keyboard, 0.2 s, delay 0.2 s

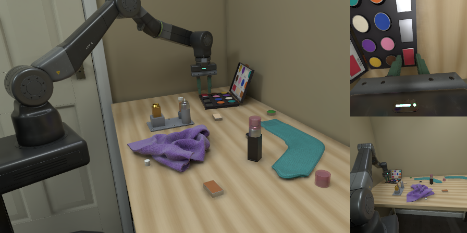R 104 353 1293, 0 100 0, -100 0 -7, 33. Base. Camera 391, -3 34 94, 100 8 0

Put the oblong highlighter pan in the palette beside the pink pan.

> d3 r8 s40
